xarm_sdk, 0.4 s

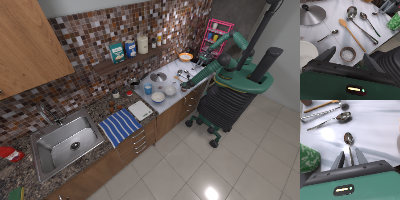R 534 -108 228, 9 65 -76, 99 -14 0, 42. L 333 423 292, 50 -50 -71, -71 -71 0, 104. Base. Camera -247 1423 1218, 53 -43 -73, -65 -76 -2
right.set_servo_cartesian([533.5, -107.6, 227.9, -179.6, -40.9, 81.8])
right.set_gripper_position(324)
left.set_servo_cartesian([333.2, 423.0, 292.5, -179.7, -45.0, -45.3])
left.set_gripper_position(804)
base.move(0.0, 0.0, 0.0)

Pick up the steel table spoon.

right.set_servo_cartesian([534.0, -107.7, 221.1, -180.1, -40.9, 81.7])
base.move(0.0, -0.1, 0.0)
